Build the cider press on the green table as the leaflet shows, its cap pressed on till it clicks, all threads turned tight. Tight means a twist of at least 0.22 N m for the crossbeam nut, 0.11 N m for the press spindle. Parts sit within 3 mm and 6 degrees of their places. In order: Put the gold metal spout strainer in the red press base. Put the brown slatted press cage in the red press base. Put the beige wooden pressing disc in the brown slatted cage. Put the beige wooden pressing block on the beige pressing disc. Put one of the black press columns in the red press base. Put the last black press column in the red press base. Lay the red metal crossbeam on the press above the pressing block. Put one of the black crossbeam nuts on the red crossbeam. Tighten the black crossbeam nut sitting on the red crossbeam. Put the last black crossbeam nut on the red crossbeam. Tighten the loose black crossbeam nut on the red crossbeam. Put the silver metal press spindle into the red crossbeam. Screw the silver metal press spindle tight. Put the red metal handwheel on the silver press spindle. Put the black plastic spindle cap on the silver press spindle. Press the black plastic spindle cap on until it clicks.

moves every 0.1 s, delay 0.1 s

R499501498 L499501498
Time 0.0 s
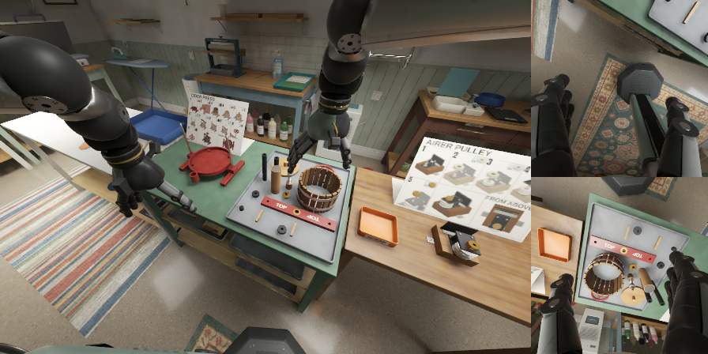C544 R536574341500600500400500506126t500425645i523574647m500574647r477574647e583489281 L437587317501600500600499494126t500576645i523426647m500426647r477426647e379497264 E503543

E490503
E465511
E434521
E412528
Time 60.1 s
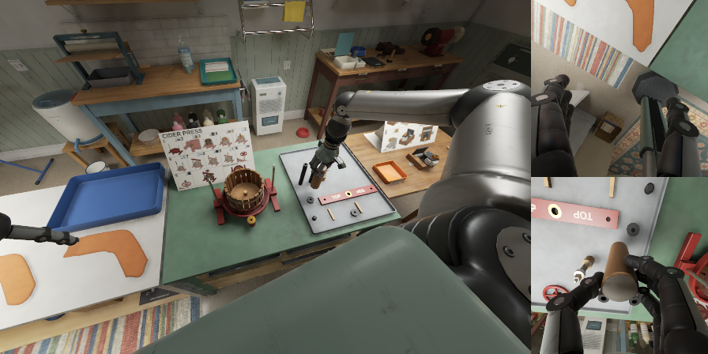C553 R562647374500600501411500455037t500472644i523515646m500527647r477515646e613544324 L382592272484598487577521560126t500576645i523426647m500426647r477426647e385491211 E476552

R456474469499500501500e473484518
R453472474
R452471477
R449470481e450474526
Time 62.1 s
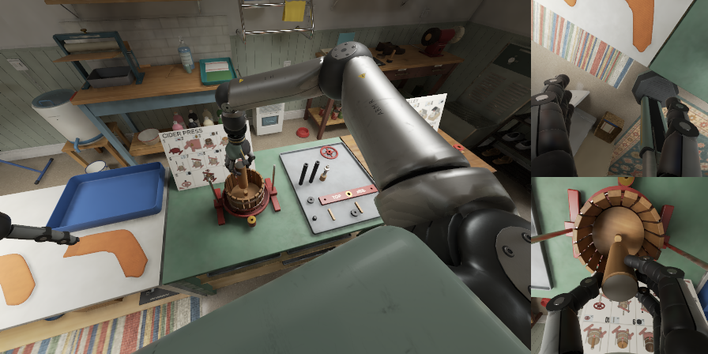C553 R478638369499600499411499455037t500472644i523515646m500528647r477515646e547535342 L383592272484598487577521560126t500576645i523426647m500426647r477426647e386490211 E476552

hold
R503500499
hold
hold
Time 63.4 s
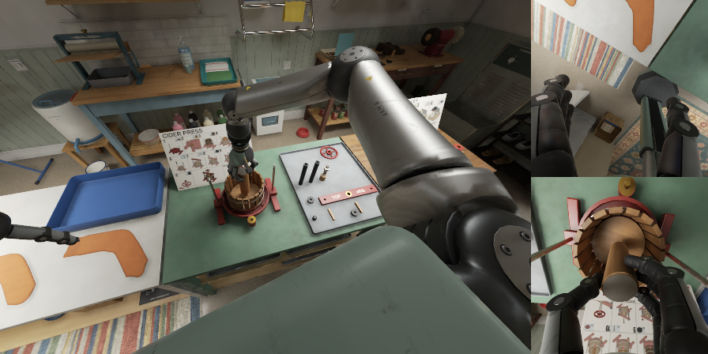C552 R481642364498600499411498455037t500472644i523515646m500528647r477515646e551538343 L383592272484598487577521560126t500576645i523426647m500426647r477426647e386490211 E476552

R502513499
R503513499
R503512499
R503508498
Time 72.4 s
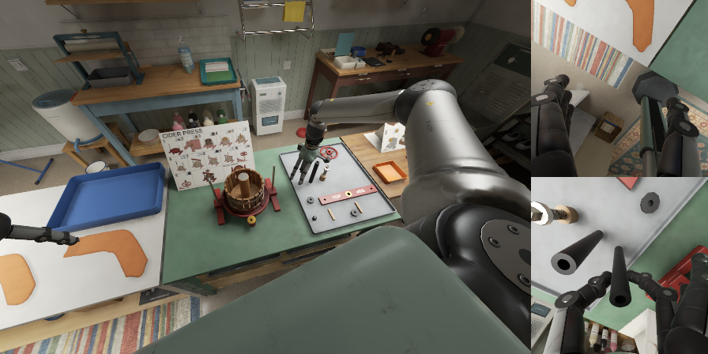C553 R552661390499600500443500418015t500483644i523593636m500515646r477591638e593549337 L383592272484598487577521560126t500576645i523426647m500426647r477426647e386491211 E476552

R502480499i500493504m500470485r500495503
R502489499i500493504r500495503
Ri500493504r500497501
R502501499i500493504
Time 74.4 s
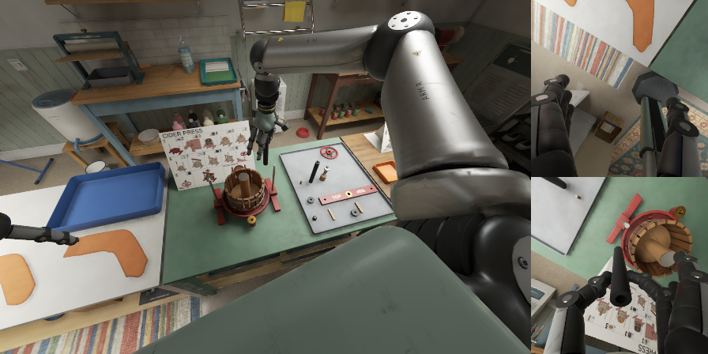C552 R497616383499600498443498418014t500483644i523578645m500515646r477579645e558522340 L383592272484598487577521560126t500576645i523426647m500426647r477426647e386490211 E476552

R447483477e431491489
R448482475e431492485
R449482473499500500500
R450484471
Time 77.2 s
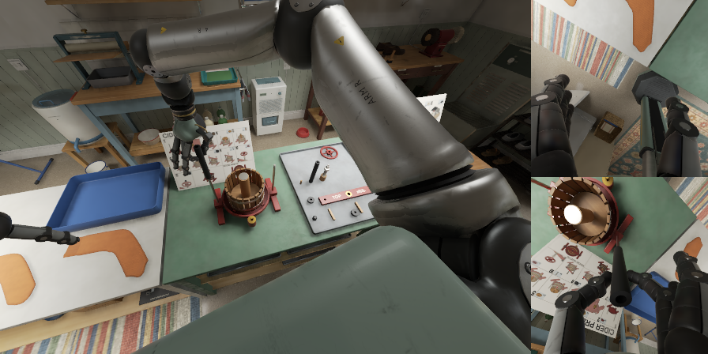C552 R448605355499600497443497418014t500483644i523578645m500515646r477579645e523515329 L383592272484598487577521560126t500576645i523426647m500426647r477426647e386490212 E476552

R504505498
R505505498
hold
hold
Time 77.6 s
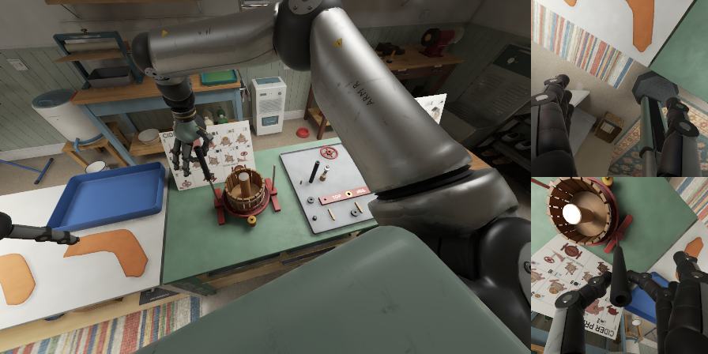C552 R448606356499600497443497418014t500483644i523578645m500515646r477579645e523516329 L383592272484598487577520560126t500576645i523426647m500426647r477426647e387490212 E476552

hold
R504511498
R504521498
R504533499
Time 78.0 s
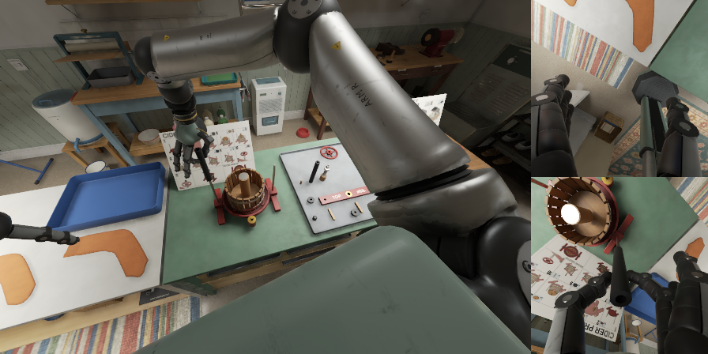C552 R448609356499600497443497418014t500483644i523578645m500515646r477579645e523517330 L383592272484598487577520560126t500576645i523426647m500426647r477426647e386490212 E476552

R504543500
R504547499
R504549498
R504548498e473535493
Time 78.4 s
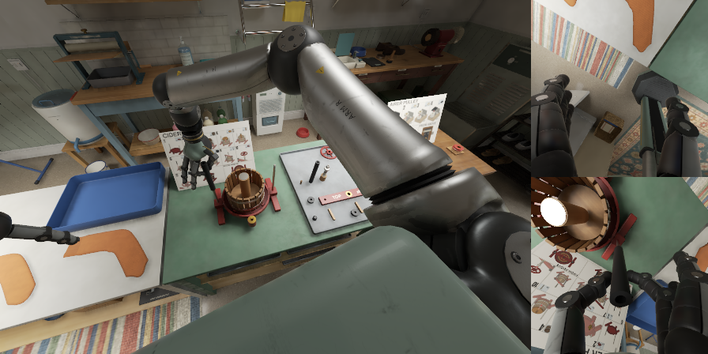C552 R448627356499600497443497418014t500483644i523578645m500515646r477579645e521527332 L383592272484598487577521560126t500576645i523426647m500426647r477426647e387490212 E476552

R505548498
R505543499
R505538499
R505529499
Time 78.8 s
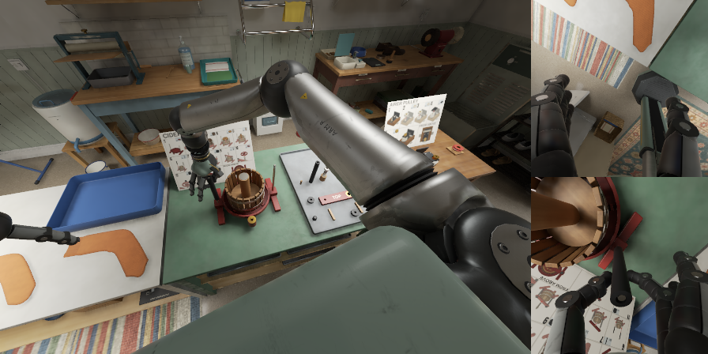C552 R448647356499600497443497418014t500483644i523578645m500516646r477579645e518539333 L383592272484598487577520560126t500576645i523426647m500426647r477426647e387490212 E476552

R505518498t500514494m500477489
R504508498t500505498m500492497
Rt500499500m500500501
Rm500501500
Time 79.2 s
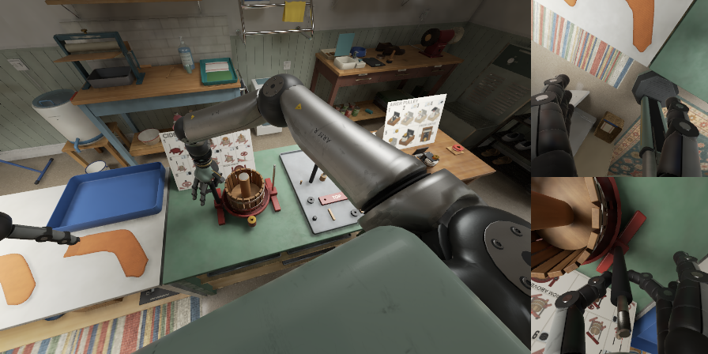C552 R448654356499600497443497418016t500483644i523578645m500517646r477579645e516545333 L383592272484598487577521560126t500576645i523426647m500426647r477426647e386490212 E476552

Rt500499500
Rt500499500m500500499
R505502498t500497500m500502499
Rt500494500i500508496m500505500r500508496
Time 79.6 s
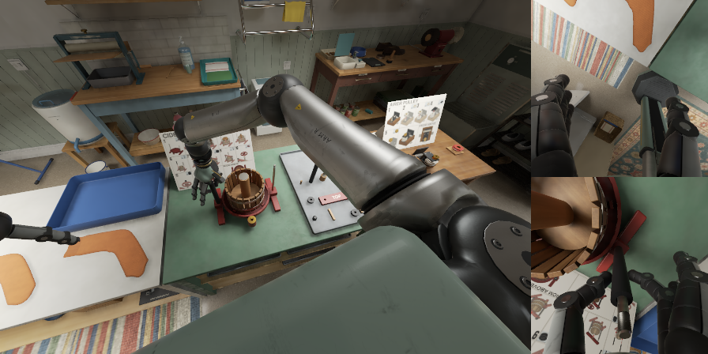C552 R448654355499600497443497418019t500481644i523578645m500518646r477579645e516545333 L383592272484598487577521560126t500576645i523426647m500426647r477426647e386490212 E476552

Rt500494500i500514492m500506500r500514492
Rt500496500i500514492m500504500r500517489
Ri500513491m500501500r500515489
Ri500511492r500511492
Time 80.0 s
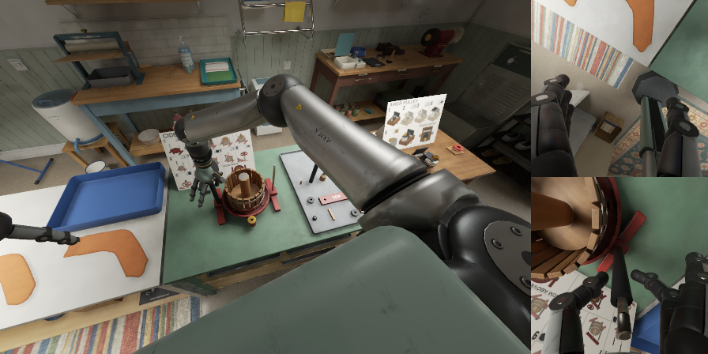C552 R448654355499600497443497418030t500476644i523592638m500524646r477593637e517545333 L383592272484598487577521560126t500576645i523426647m500426647r477426647e386490212 E476552

Ri500509493r500507495
Rt500500501
Rr500501499
Ri500501499
Rr500502498
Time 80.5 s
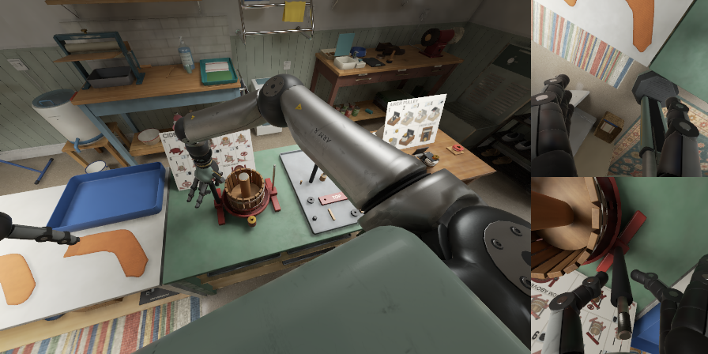C552 R448654355499600497443497418030t500475645i523601630m500523646r477601631e517545333 L383592272484598487577521560126t500576645i523426647m500426647r477426647e386490212 E476552

R504501499
Ri500502498
hold
hold
R504488498t500496500m500504501
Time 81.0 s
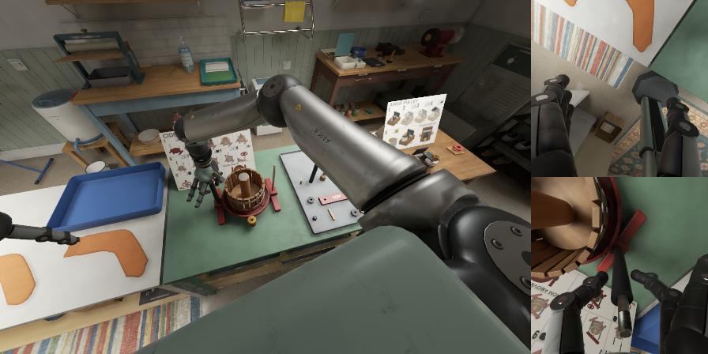C552 R448654356499600497443497418030t500475645i523601631m500523646r477601631e516545333 L383592272484598487577521560126t500576645i523426647m500426647r477426647e386490212 E476552

R505471498
R506457498m500503500
R509450499
R515456501e493477492
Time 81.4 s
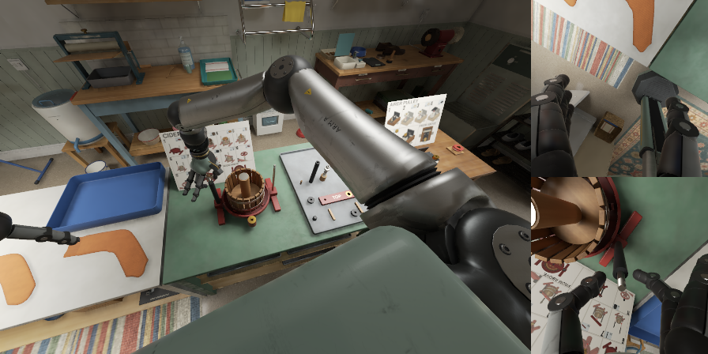C552 R448639356498600497443497418037t500472645i523601631m500526647r477601631e519537334 L383592272484598487577521560126t500576645i523426647m500426647r477426647e387490212 E476552

R524470505
R537483511500501500500
R549493515
R557499517500501499500
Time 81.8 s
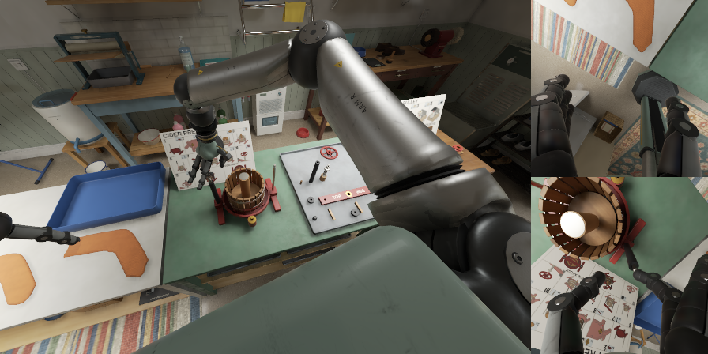C552 R460627360498600498442497418037t500471645i523601631m500527647r477601631e530526336 L383592272485598487577520560126t500576645i523426647m500426647r477426647e387490212 E476552

R559500517e526499506
R560501517500501499500e526498504
R559501518e526500503
R558501517501501500500e524501502
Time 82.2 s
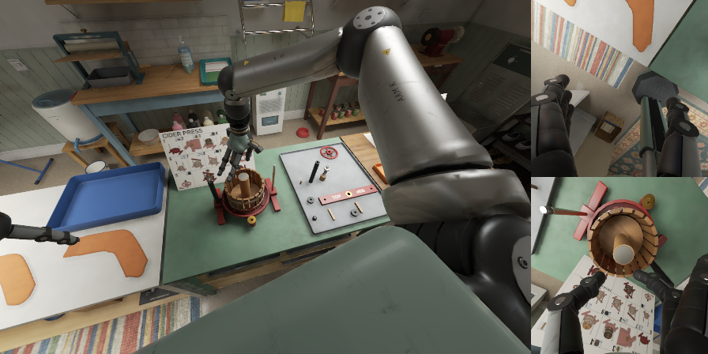C553 R484626367499600498441497419037t500471645i523601631m500527647r477601631e551523340 L383592272484598487577521560126t500576645i523426647m500426647r477426647e386490211 E476552

R560501518501502500500e525503501
R560501518500502499500e525510501
R561501518e524511500
R560503517500501499500
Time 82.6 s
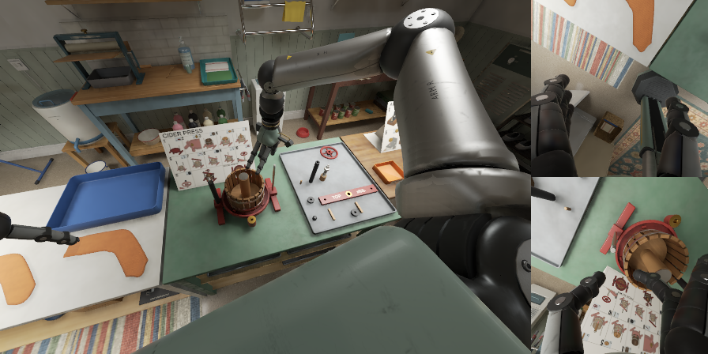C552 R510626376499600499440498420037t500471645i523601631m500527647r477601631e572523340 L383592272485598487577520560126t500576645i523426647m500426647r477426647e386490211 E476552

R558504517501502499500
R557508518e517515499
R557514517e513517500
R555522516500501500500e508518501
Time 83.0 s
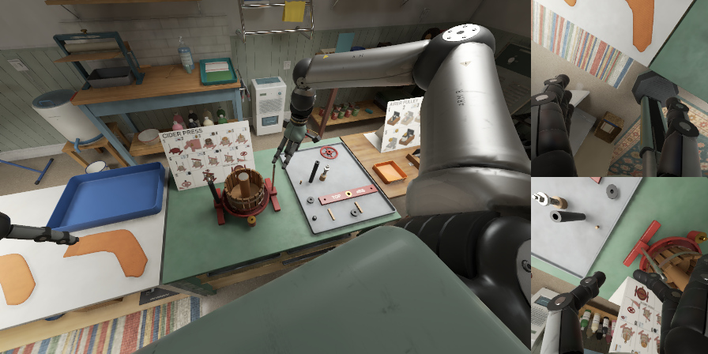C552 R535629384499600499438499421037t500471645i523601631m500527647r477601631e589528336 L383592272485598487577520560126t500576645i523426647m500426647r477426647e386491211 E476552

R552527516501502500500e506522502
R551531515e501524504
R547531514e497525505
R538526510
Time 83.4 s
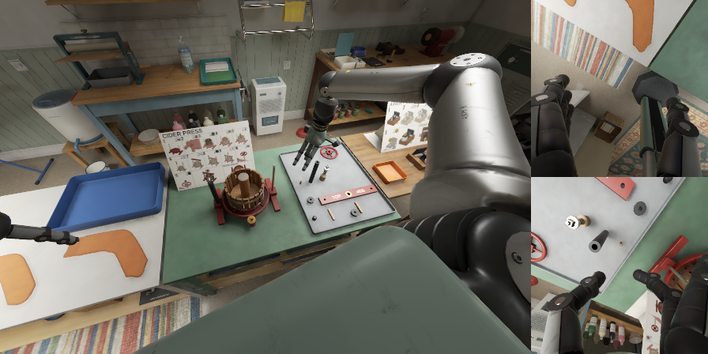C552 R557641391499600499437499422037t500471645i523601631m500527647r477601631e599537333 L383592272484598487577520560126t500576645i523426647m500426647r477426647e385491211 E476552

R527520506
R514510503
hold
R502500499
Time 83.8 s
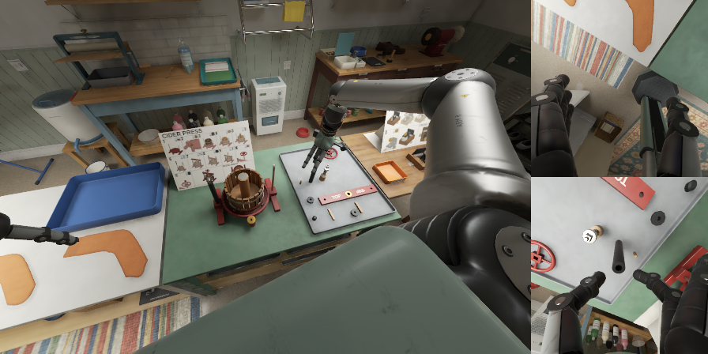C553 R566648394499600500437499422037t500471645i523601631m500527647r477601631e601543332 L382592272484598487577520560126t500576645i523426647m500426647r477426647e385491211 E476552

hold
R502503499500501499500
R502514499e483512511
R503525499e481520510
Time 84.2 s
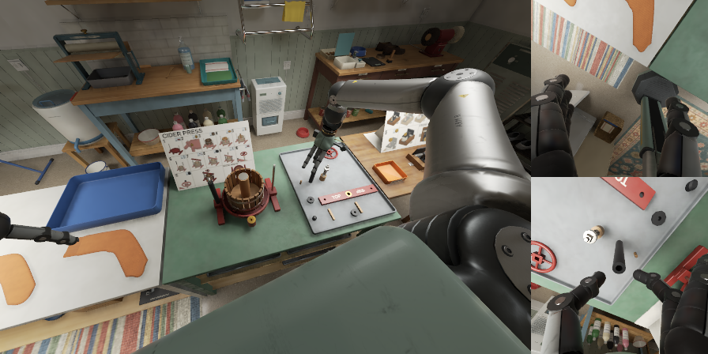C552 R566649394500600500436500423037t500471645i523601631m500527647r477601631e601543333 L383592272484598487577520560126t500576645i523426647m500426647r477426647e385491211 E476552

R503531499
R502530499t500502500i500502498m500498500r500502498
R502523499t500503499m500496499
R502517499t500510497i500499500m500486496r500499500
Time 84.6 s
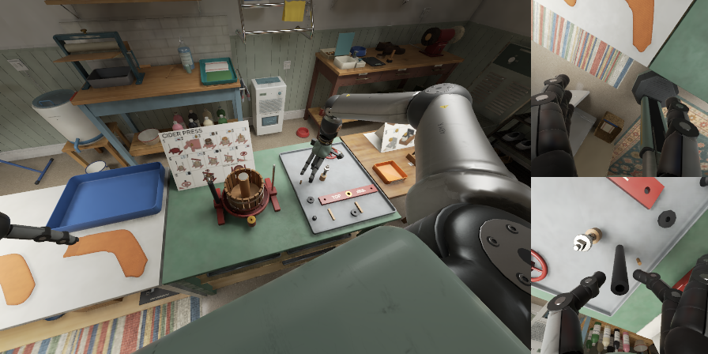C553 R567661394500600500436500423036t500472645i523601631m500526647r477601631e599550334 L383592272484598487577520560126t500576645i523426647m500426647r477426647e386490211 E476552

R501509499t500501500i500502498m500499500r500502498
Rt500508499i500501499m500491498r500501499
Rt500498501i500504496m500506502r500504496
Rt500499501i500504496m500502502
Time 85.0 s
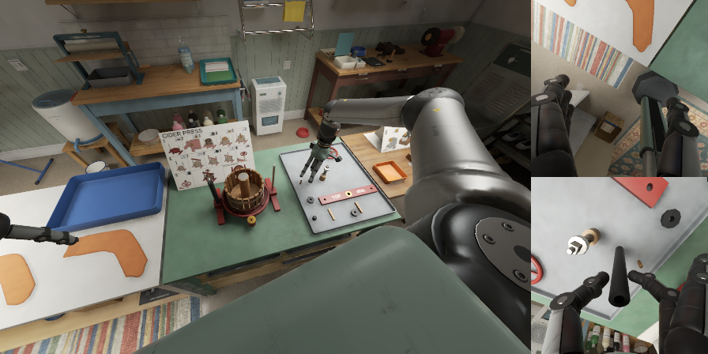C552 R566664394500600500436500423022t500478644i523598633m500518645r477598633e598552335 L383592272484598487577520560126t500576645i523426647m500426647r477426647e386491211 E476552

Rt500501501m500500502
Rt500504501m500496501
Rt500505500m500495500
Rt500505500m500494500
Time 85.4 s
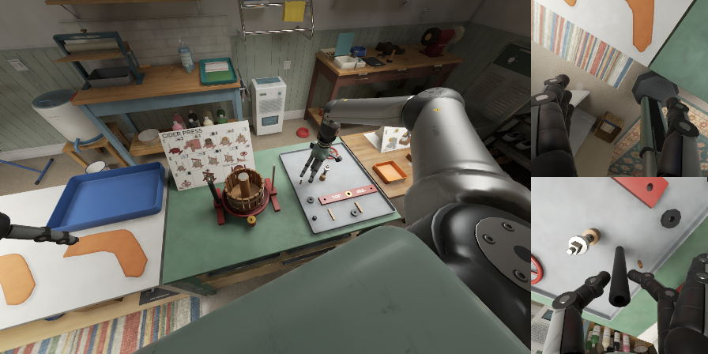C553 R566664394500600500436500423020t500480645i523598633m500518647r477598633e598552335 L383592272484598487577520560126t500576645i523426647m500426647r477426647e386490211 E476552

Rt500506500m500495500
Rt500504498m500493497
Rt500512495i500502498m500481491r500502498
Rt500519491i500499501m500470484r500499501
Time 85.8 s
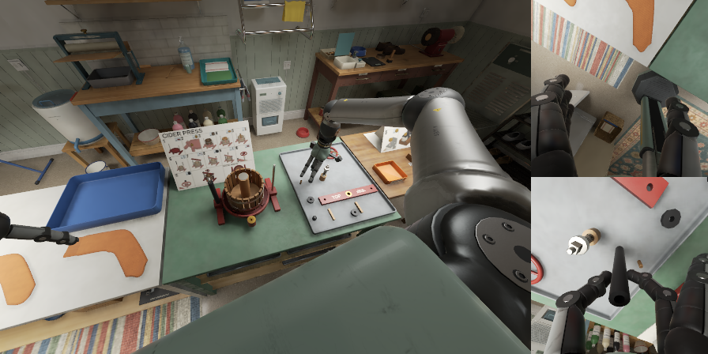C552 R566664394500600500436500423017t500482645i523598633m500516647r477598633e598552335 L383592272484598487577520560126t500576645i523426647m500426647r477426647e386490211 E476552

Rt500520491i500496503m500470484r500496503
R502500499t500520491i500495504m500470484r500495504
R502498499t500520491i500495504r500495504
R502494499i500495504r500495504
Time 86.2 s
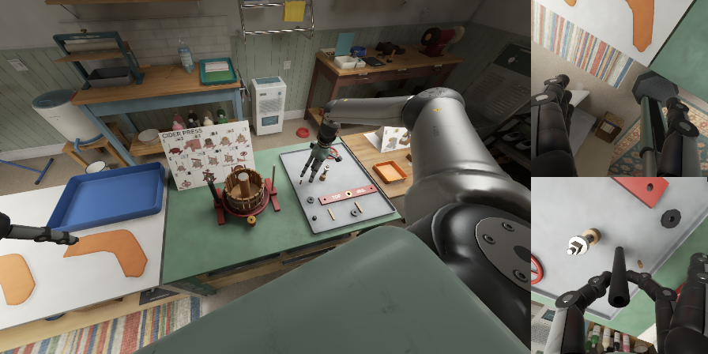C553 R566664394500600500436500423014t500483644i523593637m500515646r477593637e598552335 L383592272484598487577520560126t500576645i523426647m500426647r477426647e386490211 E476552

R502487499r500497502
R502480498
R501478498
R502481499
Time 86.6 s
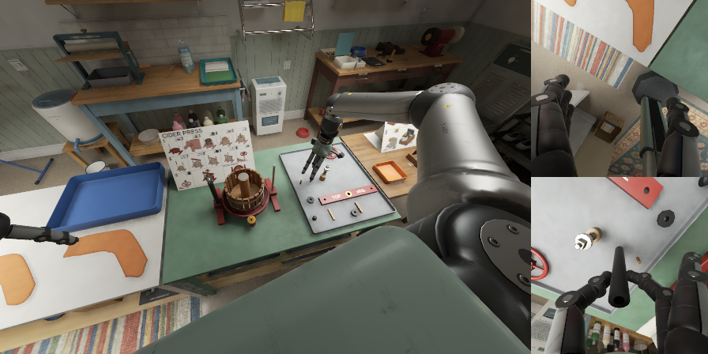C553 R566657394500600500436500423014t500483644i523588641m500515646r477588641e600550334 L383592272484598487577521560126t500576645i523426647m500426647r477426647e386490211 E476552

R502489499
R502497499
hold
hold
